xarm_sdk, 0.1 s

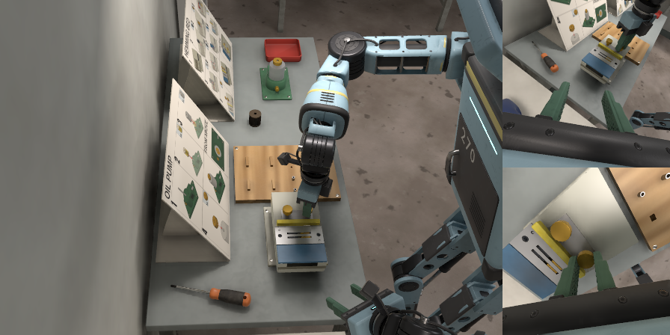R 450 -34 101, 0 1 -100, -39 -92 -1, 23. L 428 280 219, 37 -73 -58, -89 -46 0, 50. Base. Camera 667 791 1193, -5 -66 -75, -100 5 3
right.set_servo_cartesian([449.6, -34.4, 100.9, -179.4, 0.5, -23.2])
right.set_gripper_position(178)
left.set_servo_cartesian([428.3, 280.4, 218.9, 179.7, -54.8, -62.4])
left.set_gripper_position(388)
base.move(0.0, 0.0, 0.0)

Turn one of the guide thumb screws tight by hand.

right.set_servo_cartesian([450.4, -36.7, 100.9, -179.4, 0.5, -32.7])
right.set_gripper_position(0)
left.set_servo_cartesian([428.6, 280.3, 218.9, 179.6, -54.8, -62.3])
base.move(0.0, -0.2, 0.0)
